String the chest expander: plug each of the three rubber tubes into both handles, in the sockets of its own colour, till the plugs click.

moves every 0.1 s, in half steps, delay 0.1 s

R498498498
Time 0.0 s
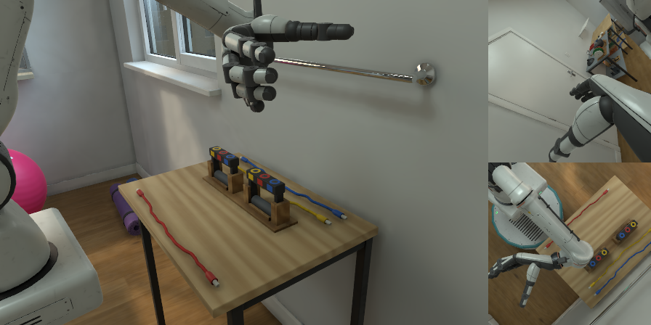C523 R519513379566500425426515434136t521485675i530648677m506649678r482650673l460647646e424472396

hold
Ri501500500m501500500r500485502l500497502
R500500498i503500500m502500500r501441491l502469509
Ri503500500m503500500r502417458l509424494
Rr503432425l510415454
Rr502470436l506448436
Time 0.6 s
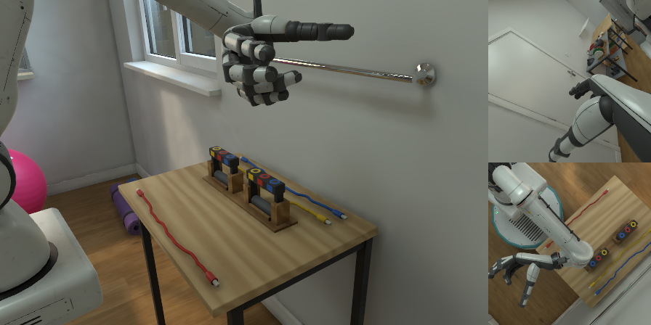C523 R519513379566500425426514434136t521485675i533648677m508649678r484572645l467586649e424472396

Rl501486452
Rr501500492l500500482
Rr501500497l501500496
Rl501500497 B500504500
B499513500
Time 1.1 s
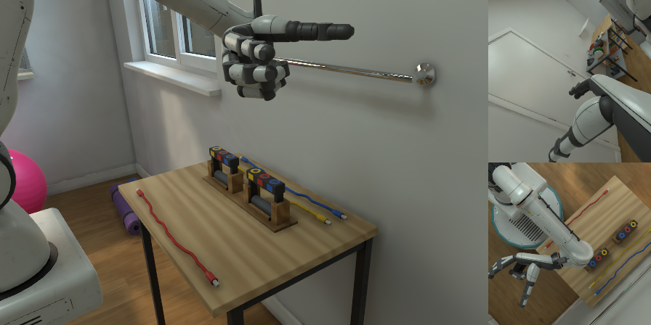C523 R519513379566500425426514434136t521484675i533648677m509649678r486557595l470554589e424472396

Rl501501498 B498527500
Rl501501498 B496540500
B495550500
B495556500
Rl500501499 B495561500
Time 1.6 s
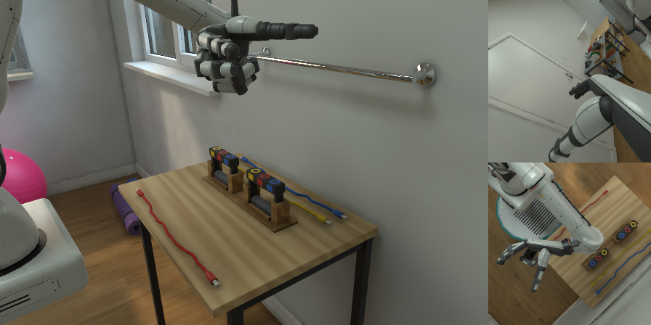C523 R506513393566500425426514434136t521484675i533648677m509649678r486557594l470555585e413472408

B495562500
B495560500
B495555500
B496547501
B497537501
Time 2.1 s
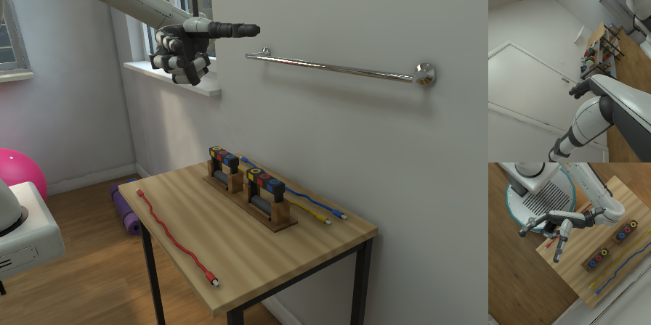C523 R484513417566499425426514434136t521484675i533648677m509649678r486557594l470556585e391472432

B498525500
B499511500
hold
Ri501500500
hold
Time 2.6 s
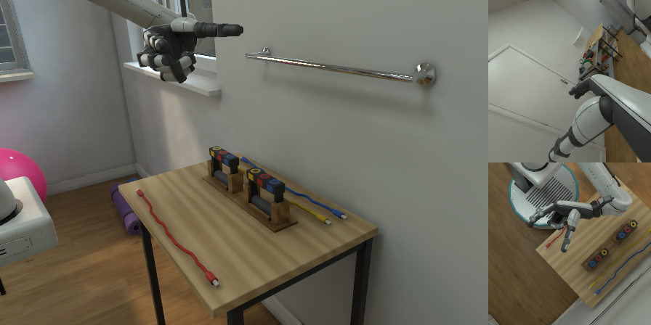C523 R479513423567500425426514434136t521484675i533648677m509649678r486557594l470556585e384472440

hold
hold
hold
hold
R509510504497494507500t500504501i500493501m500496500
R520522510493488514500t500510501i500487501m500490500
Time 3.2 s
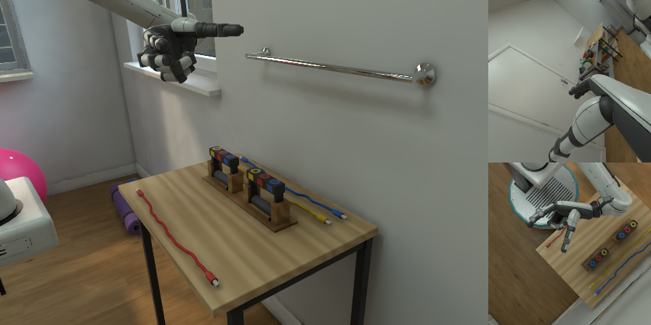C523 R479513424567500425426514434136t521484675i534648677m509649678r486557594l470556585e384472440

R528534517488480521500t500511501i500486500m500488500
R533540520485474526500t500513500i500489500m500488500
R533540520484470530500t500512500i500488500m500488500
R537542519481466535500t500512500i500487500m500488500
R536542517481466535500t500513500i500488500m500488500
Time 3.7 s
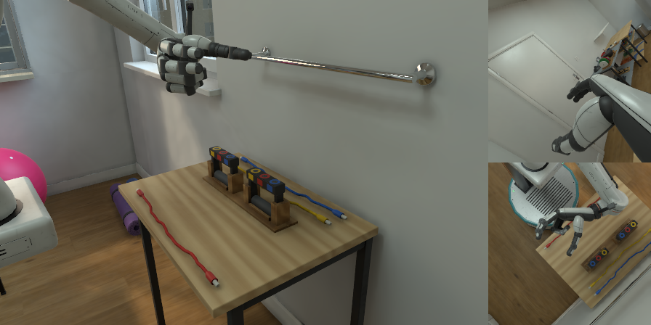C523 R488522429579506439439492421107t522502677i534628678m509632678r486557594l470556585e385473443

R536542515481464535500t500512500i500488500m500488500
R536540515481464535500t500511500i500488500m500488500
R533540514483464534500t500510500i500488500m500488500
R535542513483464534500t500510500i500488500m500488500
R535542513483464534500t500509500i500488500m500488500
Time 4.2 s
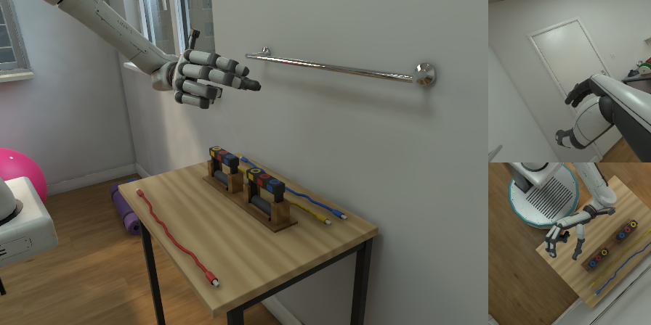C523 R499535435590524464475462411069t522520677i534608678m509612678r486557594l470556585e383472440

R536542515483464534500t500509500i500495500m500488500
R536544515481464535500t500510500i500494500m500490500
R536544517481462535500t500510500m500495500
R538544517483462534500t500503499m500498499
R538544515483464534500t501515496i499491498m500491497r499501497l500500497
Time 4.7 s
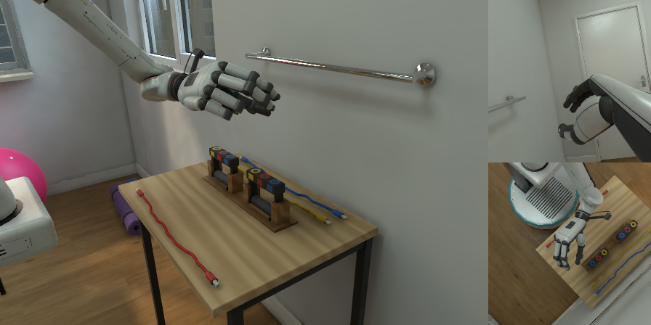C523 R509549441587548488519445419039t522535677i534595678m509595678r486557594l470556585e380469435

R538544515483464534500t500502500i499500500m500499500r499500500l500499500
R536542517482462532500t500509499i499496499m500496499r500500499l500500499
R536544517482462532500t499495502i501505501m500504502r500500502l500500502
R538546515480462531500r500500501
R538546515482462530500
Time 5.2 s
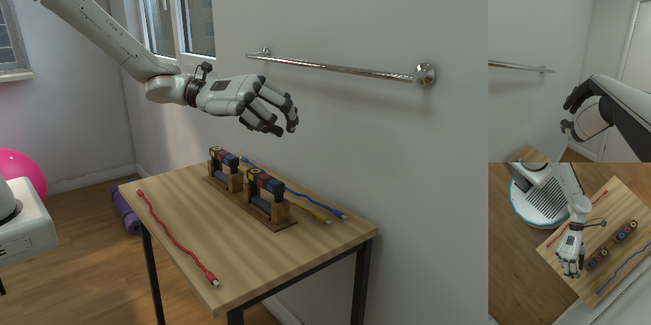C523 R519564447569572504561445442026t522544675i533590677m509591677r486557593l469555584e381469431

R536548515482462530500i500501500
R536550515482460530500l501500500
R538552515483460528500
R538552515483460528500
R535554513485458526500
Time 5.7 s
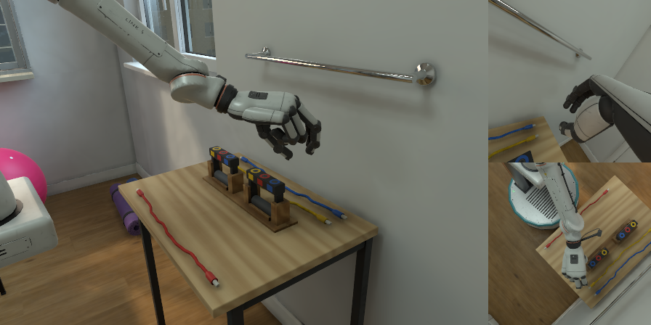C523 R528579452542590510589460478034t521539677i534594678m509594678r486557594l470555585e391473428

R535556513485458526500
R533560514487458525500
R534558517486456523500
R533562520488454521500
R531568520489456518500
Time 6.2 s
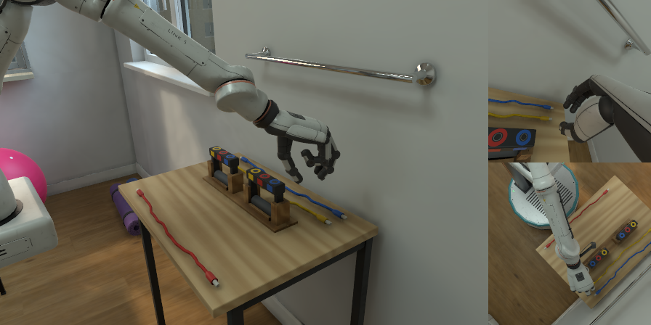C523 R535597455514599507597485521034t521539677i534594678m509594678r486557594l470555585e409484427

R526574519493460518500
R520574518495464515500
R513560516497478507500
R508542511500490500500
R503518505
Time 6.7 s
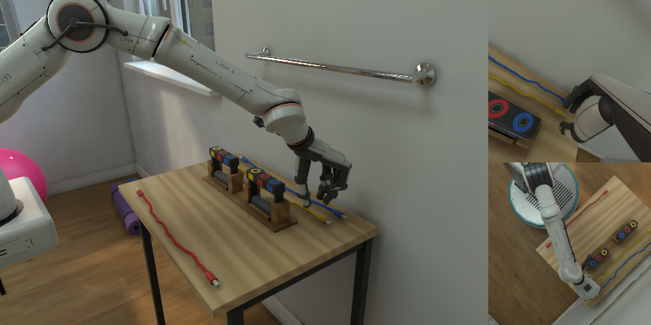C523 R541617459496600501585503552034t521539677i534594678m509594678r486557594l470555585e427504427

R500504502
hold
hold
hold
hold
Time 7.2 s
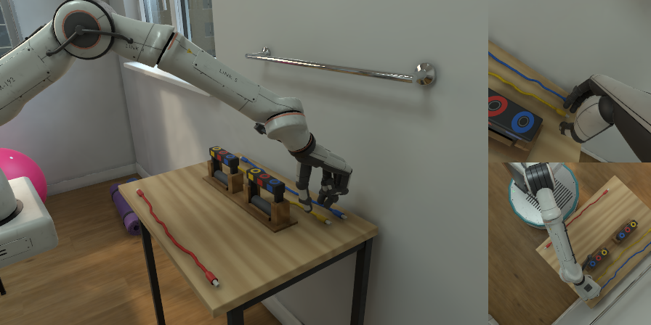C523 R541620460497600501584502553034t521539677i534594678m509594678r486557594l470555585e428506427

hold
R496496501
hold
R498496500
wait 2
R506508507t500505500i500495500m500494500
R511520514
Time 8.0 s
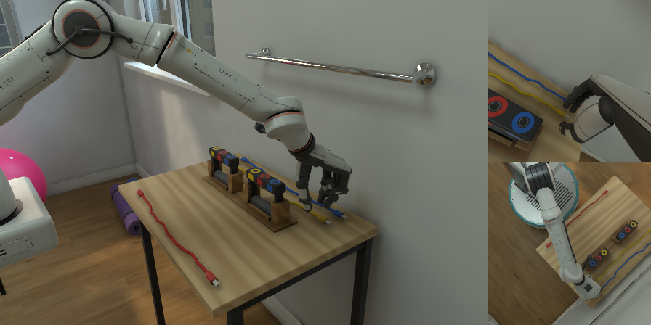C523 R541619460497600501585502553034t521539677i534594678m509594678r486557594l470555585e428506427

R517534521t500505500i500495500m500494500
R519540521500498500500t500504500i500495500m500494500
R513542516t500504500i500495500m500494500
R506538509t500504500i500495500m500494500
R501526504t500504500i500495500m500494500
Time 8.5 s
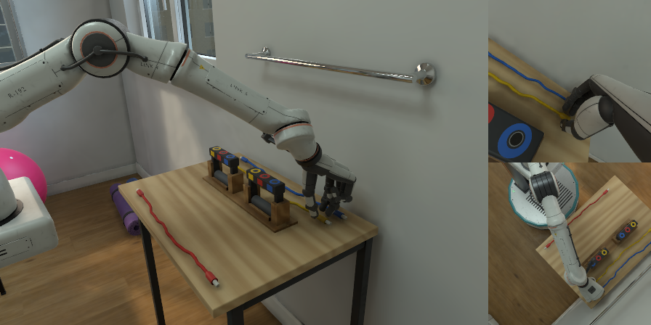C523 R546629465496600501584503554018t521546677i534586678m509584678r486557594l470555585e433515429

R498514502t500504500i500495500m500500499
R498508500t500500499i500495500
Ri500494500m500502500
Rt500503499i500499499
Rt501516496i499496498m500494498r500501498l500500498
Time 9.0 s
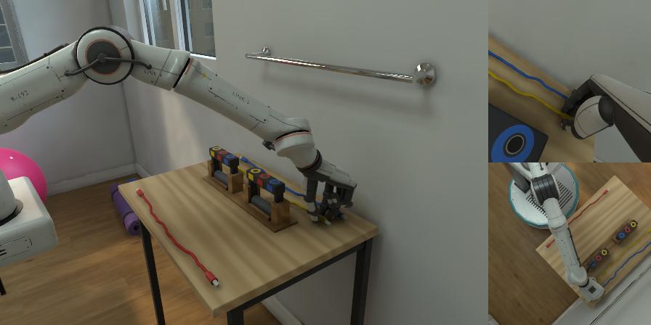C523 R547632466497600501584502554013t521546676i534578678m509582678r486557594l470555585e434518430

Rt503528491i497491496m500489495r500500496l501500496
Rt504535487i496485494m499485493r500500496
Rr500500496l501501496
Rr500500496l501501496
Rm499485493r500501496
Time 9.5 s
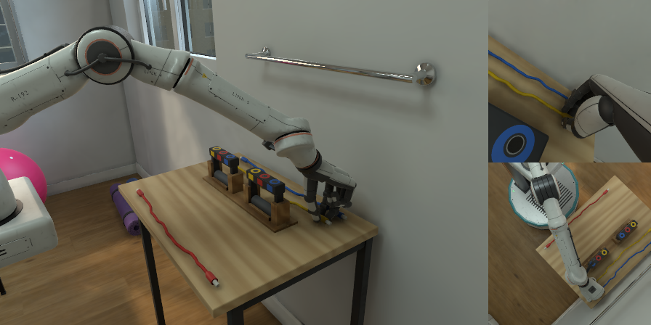C523 R546632466497600501584501554008t521551676i533579678m509581677r486557589l470556581e434518430

Ri497484494r500501496l500501497
Rr500501496l500501497
hold
R496502499r500501496l500501497
R496482499
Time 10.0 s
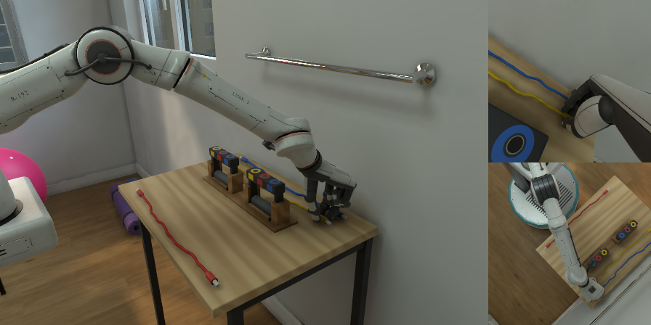C523 R546632466497600501584502554008t521551676i533579678m508581677r486558583l470558575e434518430

R498460498502500500500
R500442498511498492500i497483493r499502499l500501499
R499442494520496486500
R498450488525496483500
R500456488525496481500t504533487m499484492r500502499
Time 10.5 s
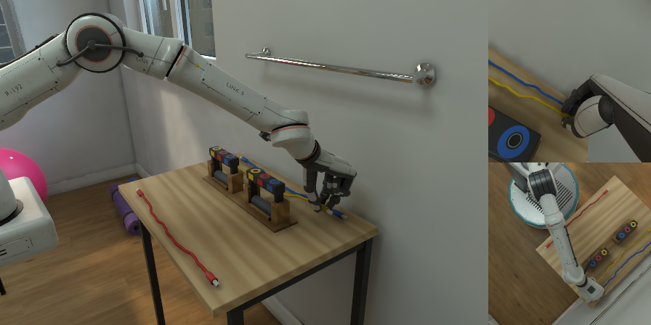C523 R547622466503600509583493555008t521551676i534579678m508581678r486560580l469559573e431511427

R500460488527498480500
R496462489529500482500
R493466487529502482500
R488468490531502481500
R480472492535504481500
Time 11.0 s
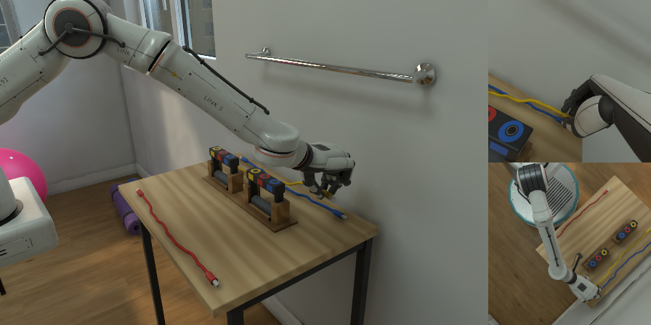C523 R547611464520593532578465551008t521551676i534579678m508581678r486561579l469559572e427504420

R476472493537506480500
R474472493539508482500
R471474496540510484500
R469478498540512486500
R469480500539514490500
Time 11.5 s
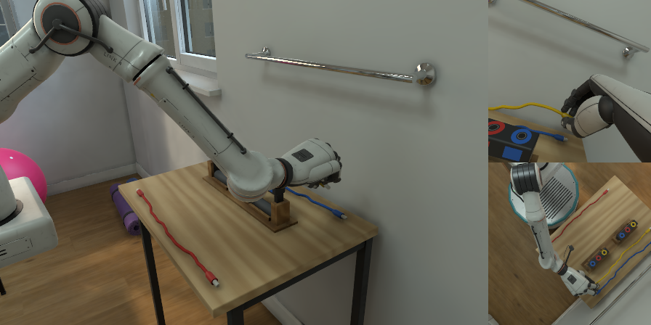C523 R543603464537575555573440533008t521551676i534579678m508581678r486561579l469559572e426503416

R468484502539514492500
R466484505540516494500
R464486505542516495500
R465488507540516498500
R463492510539516502500
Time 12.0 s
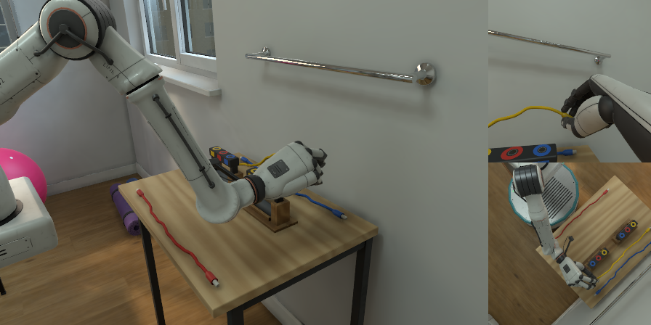C523 R535596465554546571569427495008t521551676i534579678m508581678r486561579l469559572e428505418

R464490512540518504500
R464492513540518504500
R466492513538518506500
R466492513538518508500
R464492513539518510500
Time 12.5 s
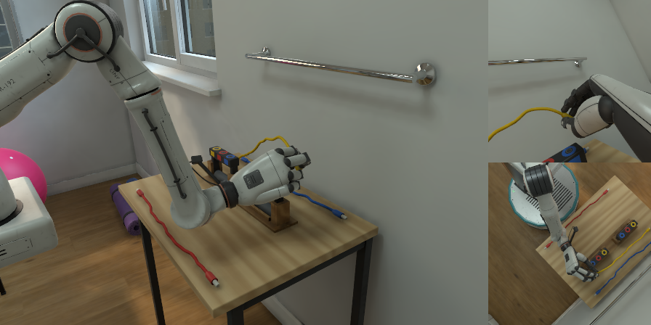C523 R527593467565523573567438459008t521551676i534579678m508582678r486561579l469559572e428507427

R464496515539518510500
R464496515539518510500
R464498515537520511500
R462500514537520513500
R458506517537518513500
